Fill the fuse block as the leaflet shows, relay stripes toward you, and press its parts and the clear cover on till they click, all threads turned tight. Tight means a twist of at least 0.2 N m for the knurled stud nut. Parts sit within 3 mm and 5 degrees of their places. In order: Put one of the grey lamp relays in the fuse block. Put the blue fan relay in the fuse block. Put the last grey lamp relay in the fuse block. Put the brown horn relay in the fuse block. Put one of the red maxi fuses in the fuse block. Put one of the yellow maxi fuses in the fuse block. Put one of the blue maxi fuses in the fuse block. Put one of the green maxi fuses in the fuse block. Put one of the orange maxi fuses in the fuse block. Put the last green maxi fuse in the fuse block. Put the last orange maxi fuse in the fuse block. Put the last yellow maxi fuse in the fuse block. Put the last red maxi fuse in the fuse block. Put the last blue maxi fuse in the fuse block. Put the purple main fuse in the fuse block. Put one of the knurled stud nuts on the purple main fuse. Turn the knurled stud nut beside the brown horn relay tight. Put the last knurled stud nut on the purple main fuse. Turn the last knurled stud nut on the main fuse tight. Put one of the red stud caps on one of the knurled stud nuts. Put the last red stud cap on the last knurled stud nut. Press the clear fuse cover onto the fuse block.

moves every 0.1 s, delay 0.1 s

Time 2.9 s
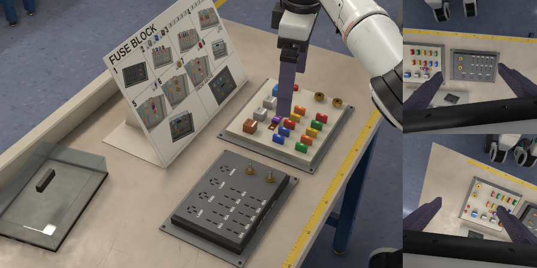C541 R585667560500600500469500405128e659610571 L537656463500600500469500405128e561602393

hold
B500500502
B500500508
B500500517
B500500526
R499500499 L500500499 B500500533
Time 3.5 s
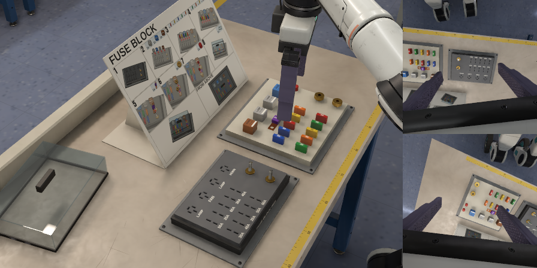C541 R580667557500600500474500404128e653610571 L536656458500600500474500404128e564602389

B500500541
B500500548
B500500554
L500500499 B500500560
B500500566
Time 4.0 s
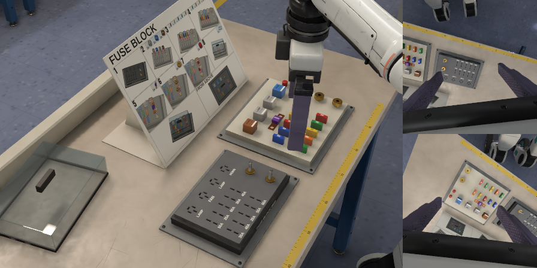C541 R563667545500600500490500401128e635610571 L537656439500600500490500401128e573602377

B500500571
R499500499 B500500575
B500500578
B500500580
B500500581
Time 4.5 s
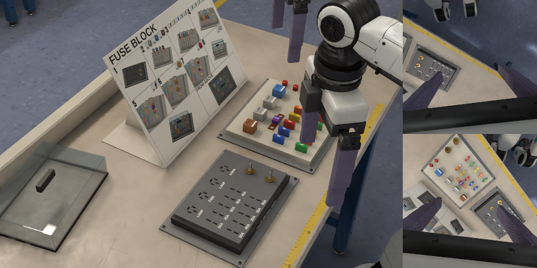C541 R539667517500600500518500402128e602609563 L544656409500600500518500402128e595602360

B500500581
B500500581
B500500580
B500500578
B500500575
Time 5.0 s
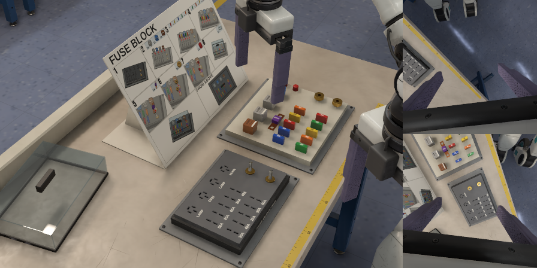C541 R524667481500600500547500412128e569609544 L561656379500600500547500412128e625602349

L500500500 B500500572
B500500567
B500500562
R500500501 B500500556
B500500549
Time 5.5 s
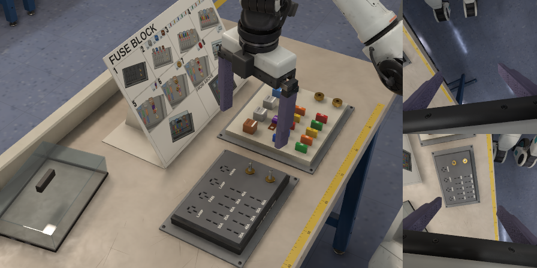C541 R519667449500600500568500427128e547609520 L581656359500600500568500427128e652602347

B500500542
B500500534
R500500501 L499500501 B500500526
B500500518
B500500510
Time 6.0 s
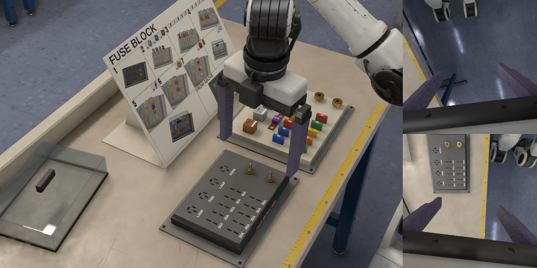C541 R520667432500600500578500437128e537610505 L594656352500600500578500437128e667602349

R500500501 B503500504
B513500501
B527500500
B541500500
B551500501
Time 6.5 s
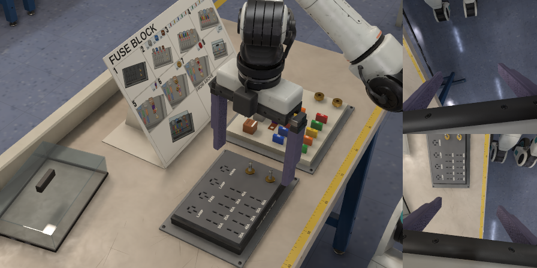C541 R516666425500600500578500438128e533610499 L590656345500600500578500438128e666602345

B557500501
B558500501
B554500501
R500500500 B546500501
B535500500
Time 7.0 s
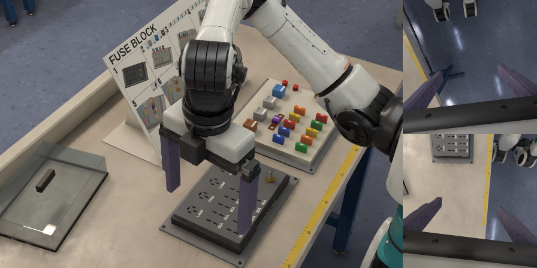C541 R497667400500600500579500438128e514610475 L571656321500600500579500438128e647602322

B521500500
B507500499
B500500496
B500500489
B502500482
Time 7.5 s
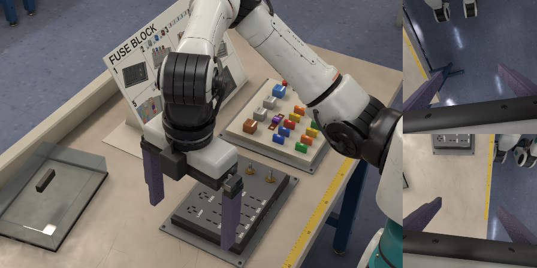C541 R492666396500600500578500437128e508610467 L566656316500600500578500437128e640602313

B504500475
R500500501 L499500500 B505500469
B506500463
B507500457
B508500451
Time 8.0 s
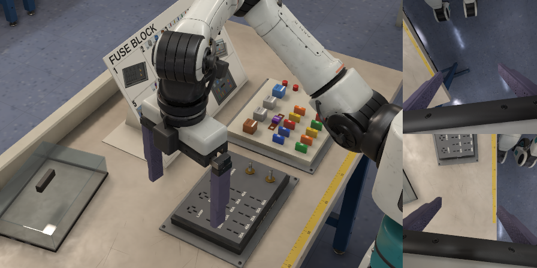C541 R490666408500600500570500429128e513610477 L554656320500600500570500429128e629602310

L499500501 B509499445
R500500501 B509499440
B509499436
B510500432
B511500428
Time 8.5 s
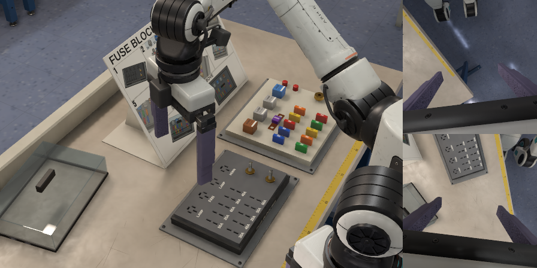C541 R488667437500600500550500414128e529610499 L528656336500600500550500414128e596602307

B511499425
B511499422
R500500501 B511499420
B512499418
B512499417
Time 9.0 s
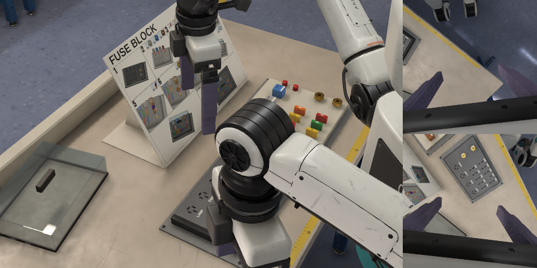C541 R496667467500600500526500403128e549610514 L507656359500600500525500403128e569602312

B512499416
B512499416
B513499417
B512499419
B512499420
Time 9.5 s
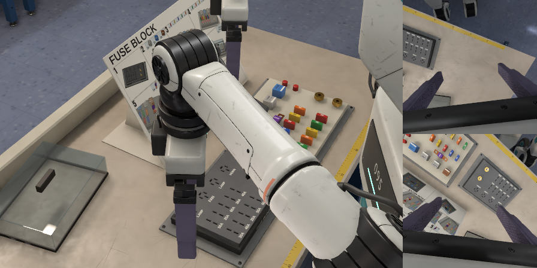C541 R514667498500600500494500400128e579610526 L491656392500600500494500400128e534602328

B511499422
B511500425
B510500429
B510499432
B510499436
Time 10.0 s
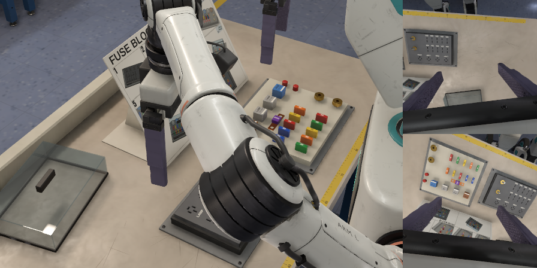C541 R538667520500600500466500406128e609610528 L485656425500600500466500406128e509602352

B509500441
B508500446
B507500452
R500500500 B506499457
R499500500 B505499463
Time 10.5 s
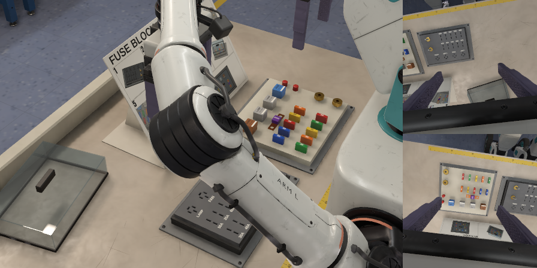C541 R559667531500600500447500415128e631610524 L488656449500600500447500415128e495602374

L500500499 B504500470
B503500477
L499500499 B503500483
R499500500 B502500489
L499500500
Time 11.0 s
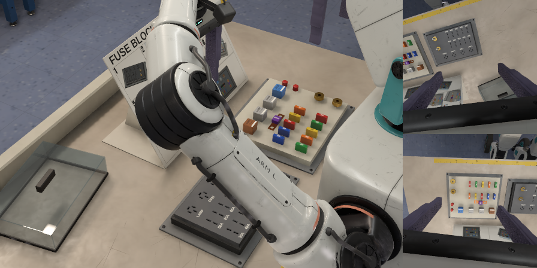C541 R569666535500600500439500421128e641610520 L490656460500600500439500421128e490602385

hold
hold
hold
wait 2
R502500501500502500500
R505500503499506501500
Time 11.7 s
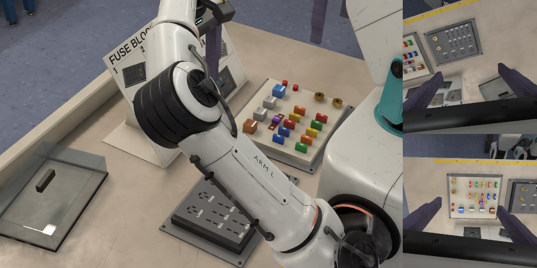C541 R569666535500600500439500421128e642610520 L490656460500600500439500421128e489602386

R508501504498510502500
R511502506497514503500
R514503507496517503500
R516504507495520503500
R516507506494523503500
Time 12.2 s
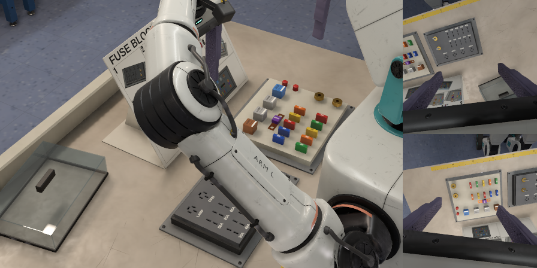C541 R574667537496600496423494436128e648614521 L490656460500600500439500421128e489602386

R516509505492525503500
R516512503490527503500
R514515501489528503500
R510517499487528502500
R505519496484528500500
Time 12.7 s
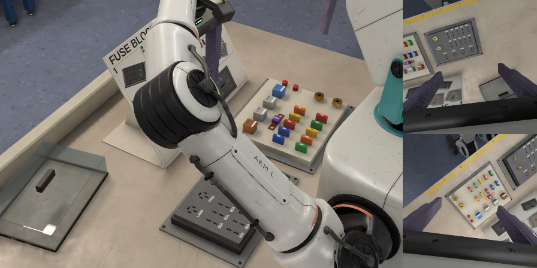C541 R582673540484597484404481482128e659629522 L490656460500600500439500421128e489602386

R500522492482528499500
R494522488481526498500e503540508
R488521484481524496500e496540511
R483520480481522493500e488540513
R477519478481520491500e481540515
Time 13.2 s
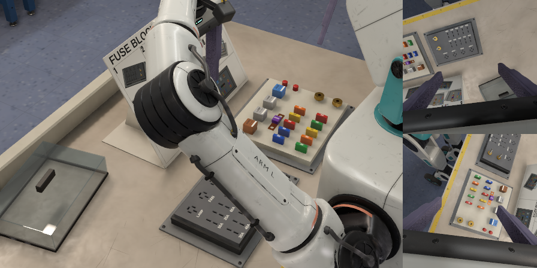C541 R581684534473589464408487537128e662650527 L490656460500600500439500421128e489602386

R475518481483519488500e474534516
R473516487487520486500e472527514
R472515493491522483500e468520514
R472516499494524482500e469513512
R471515503498525482500e469507511
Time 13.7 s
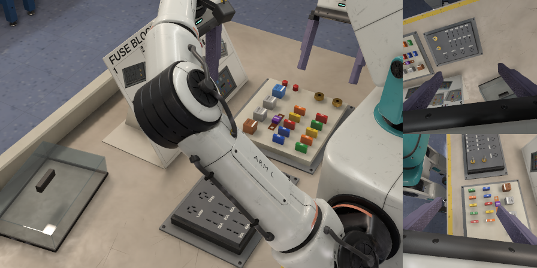C541 R567694526476583450431522569128e648667535 L490656460500600500439500421128e489602386

R472514504500524482500e469502510
R472511504502524482500e468499509
R473509504504524483500e468495508
R475506505506523484500e469490507
R477504506508522486500e472490505
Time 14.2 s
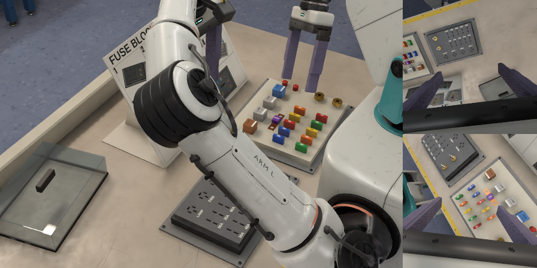C541 R551701528485590460479537590128e629668540 L490656460500600500439500421128e489602386

R478502506510521488500e472486504
R480500507510520490500e475486502
R483497508510519492500e478486501
R485497508510518494500e481485500 Le500500500
R487497508510516495500e483486500
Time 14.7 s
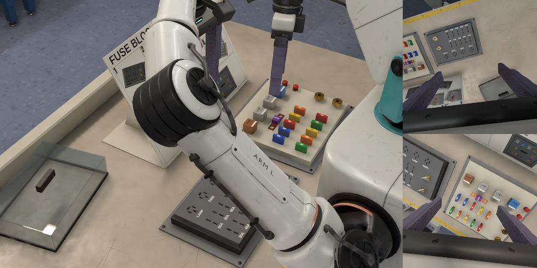C541 R540701531495598480523521595128e614661542 L490656460500600500439500421128e489602386

R488495508509514496500e485486499 Le500501500
R491495507508511497500e489489499
R493496506507509498500e492491499
R495496504506507499500e494492499 Le501501500
R497498502504505499500e496495499
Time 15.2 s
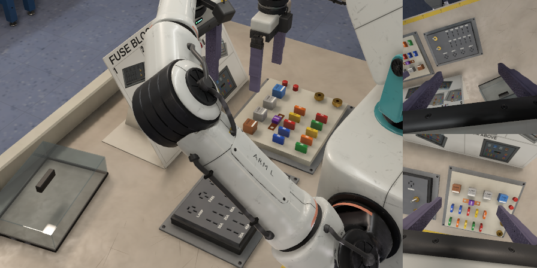C541 R534699536499600497547503588128e606654542 L490656460500600500439500421128e489601386

R498498502
R499499501
hold
hold
hold
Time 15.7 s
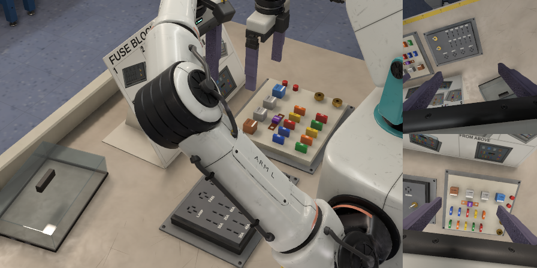C541 R533698536500600500551500586128e605653541 L490656460500600500439500421128e489602386

R500506500500500500460e503497500 L499504498500494500460
R500515500500500500460e507498501 L498509495500486500460
R501527500500500500460e506504501 L496515492500476500460
R500536500500500501460 L495521490500467500460
R501541500499500500460 L494525489500463500478e499499486
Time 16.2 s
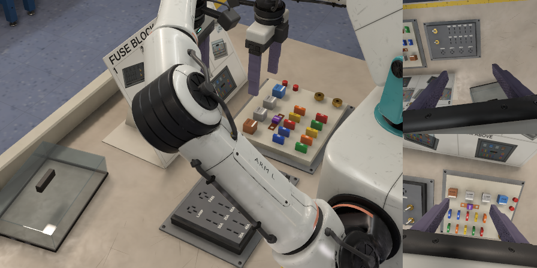C541 R534707536500600500551500586088e607653542 L489661457500600500462500407092e489602383

R500538500500500500460 L494523488500462500500e500494486
R500530499500500500473 L494524487500461500500e501496487
R500520500 L493524486500461500500
R500509501 L492522485500461499500e494504486
R500502500 L492520485500461500500e489509485
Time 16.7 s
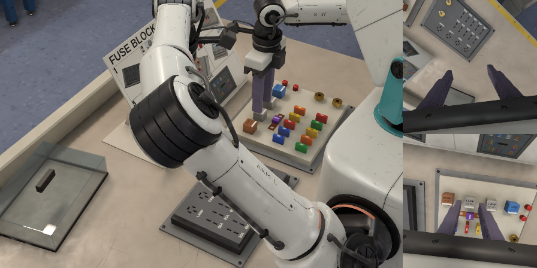C541 R534723536500600499551500586040e608660542 L486674450500600500534500406081e489601376

L491519483500461500500e489509484
L490517482500461500500e489511482
L489515480500461500500e490512480
L489513479500461500500e490513479
L488511478500461500500e490515477
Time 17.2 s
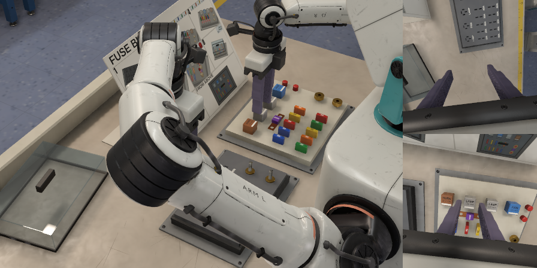C541 R534723536500600500551500586040e609660542 L480684440500600500589500454081e483606367

L487509476500461500500e490516476
L486507473499461500500e491518474
L485505472499461500500e493518473
L483503471500461500500e495520471
L483501470500461500500e499518471
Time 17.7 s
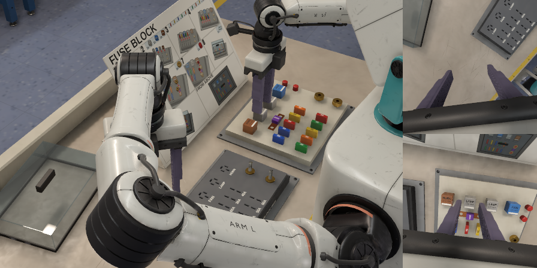C541 R534723536500600500551500586040e609660542 L472688426500600500596500526081e478615353

L483501470499461500500e499519473
L484501471499461500500e501517476
L487502476499461500500
L490504480499464500500
L489513480499473500500e499519484
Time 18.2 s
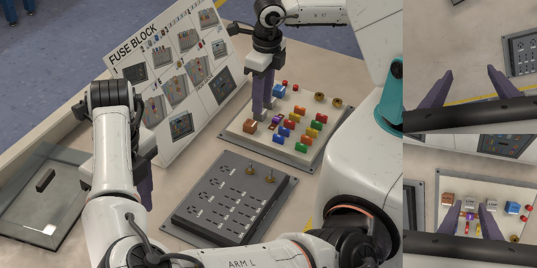C541 R534723536500600500551500586040e609660542 L464689411500600500553499585081e478625338

L487521478500483500500
L491524484500492500500
L497520493
L499511499
L500504500
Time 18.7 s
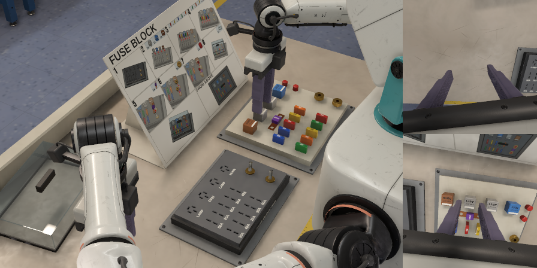C541 R534723536500600500551500586040e608660542 L460699404501600500533500594081e478634331

hold
L500500500
R500501500
R499508500
R499515500
R499517500
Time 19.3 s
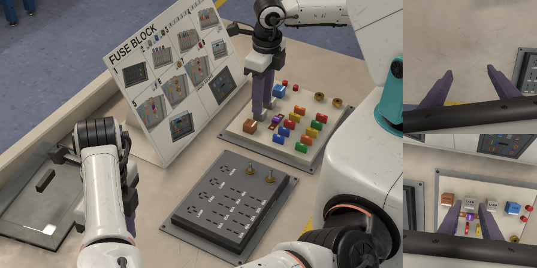C541 R534725536500600500551500586040e608660542 L460699404500600500533500594081e478634331

R499516500
R500510500
hold
hold
R500500500500500501460
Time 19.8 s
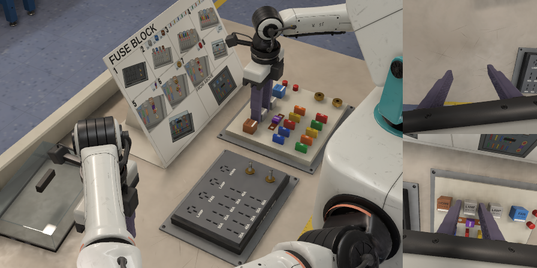C541 R533731536500600500551500586040e608663542 L460699404500600500533500594081e478634331

hold
hold
hold
hold
hold
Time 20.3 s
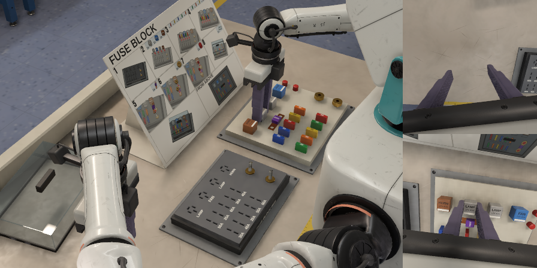C541 R533731536499600500551501586027e609663542 L460699404500600500533500594081e478634331

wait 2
R500491500
R499481499
R496471492
R491468482
R483477468
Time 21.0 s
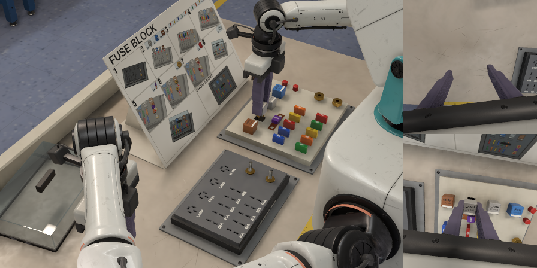C541 R533724535499600500551501586027e608660542 L460699404500600500533500594081e478634331

R477491457
R475499452
R474500451
R475500451500499500500
R475500451
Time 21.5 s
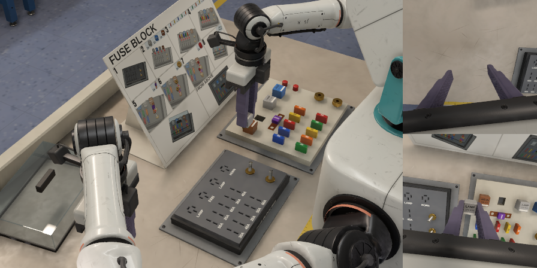C541 R521718512500600500551500586027e591658538 L460699404500600500533500594081e478634331

R475500452
R474500452
R474500452
R475500452
R475500452
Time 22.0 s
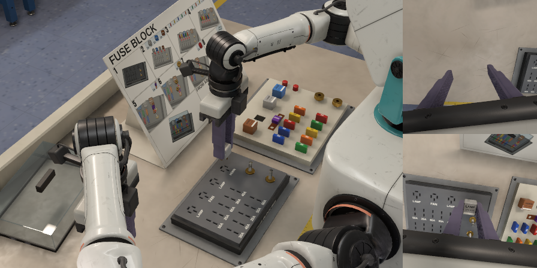C541 R507718486500600500551500586027e569658527 L460699404500600500533500594081e478634331

R474500452
R475502453
R477506457
R484510470
R491512483
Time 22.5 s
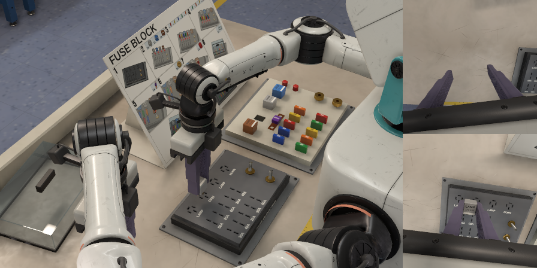C541 R493719460500600500551499586027e551658507 L460699404500600500533500594081e478634331

R497508493
R499503498
hold
hold
R500503501
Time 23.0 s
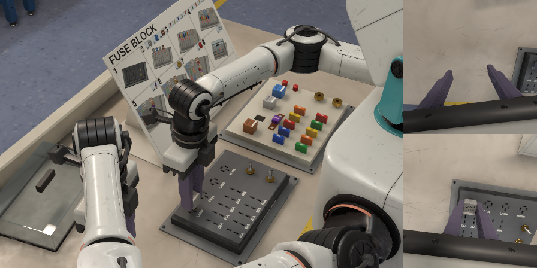C541 R491722456500600500551500586027e549659504 L460699404500600500533500594081e478634331

R500506502
R500507501
R500507500
R500508500
R500510500
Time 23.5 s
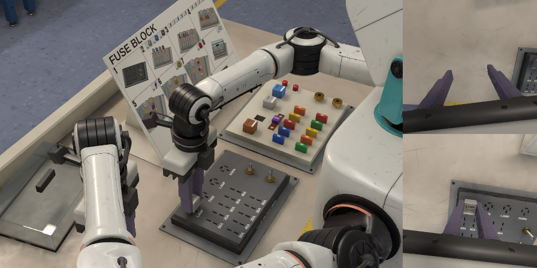C541 R491725456500600500551500586027e549661504 L460699404500600500533500594081e478634331

R500513500
R500515500
R500515500
hold
R500505500
R500499500
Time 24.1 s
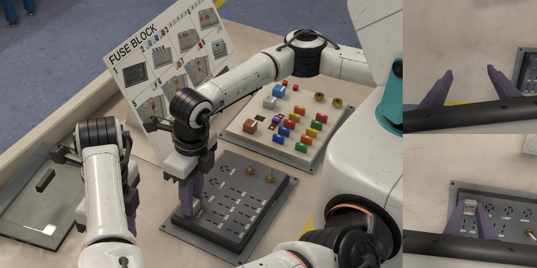C541 R491728456499600500551500586027e549662504 L460699404500600500533500594081e478634331

R500497500
hold
hold
hold
R500497500500501500510
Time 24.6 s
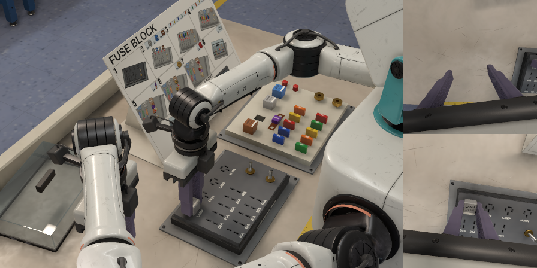C541 R491728456500600500550500586027e549662504 L460699404500600500533500594081e478634331

R500497500500501500509
hold
hold
hold
hold
R501500500
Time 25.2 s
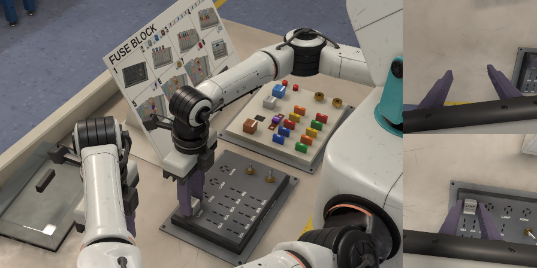C541 R491727456500600500551500586036e549662504 L460699404500600500533500594081e478634331

R501493500
R500483501
R501470502
R503461506500500500504
R511468520
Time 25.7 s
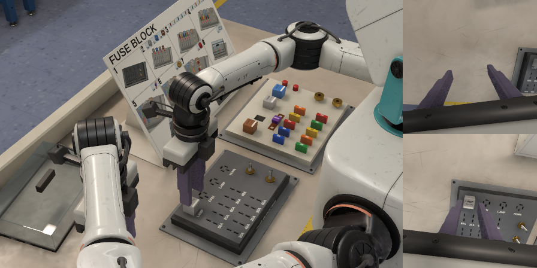C541 R491717457499600500551500586036e549658504 L460699404500600500533500594081e478634331

R519482536
R524494545
R525499546
R525500545
R525500546
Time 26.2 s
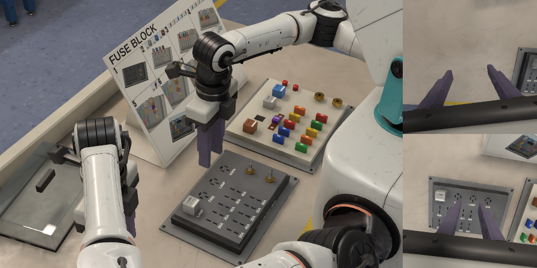C541 R502710477499600500551501586040e561654520 L460699404501600500533500594081e478634331

R525501546
R525501546
R525500546
R525499546
R525500546
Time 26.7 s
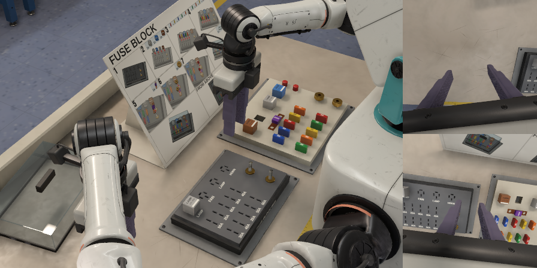C541 R516710503499600500551501586040e581656534 L460699404501600500533500594081e478634331

R525500546
R525500546
R525500546
R525500546
R525500546
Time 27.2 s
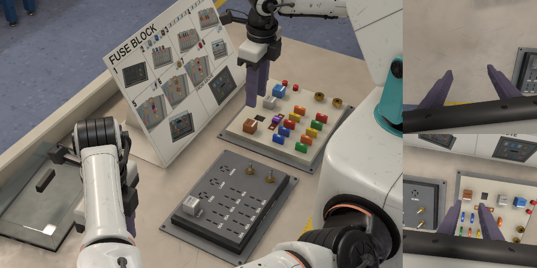C541 R530710528499600499551501586040e601657541 L460699404500600500533500594081e478634331

R525500546
R525500546
R524500546
R523503543
R517518532e514502500
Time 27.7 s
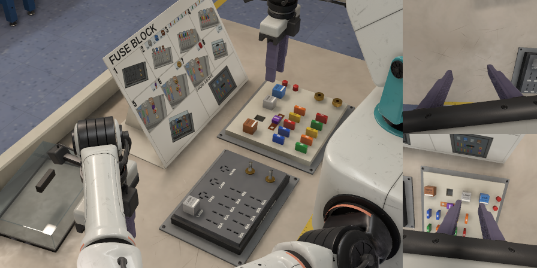C541 R543710553499600499551501586040e616657542 L460699404500600500533500594081e478634331

R510533519
R505532509
R502523503
R500511500
hold
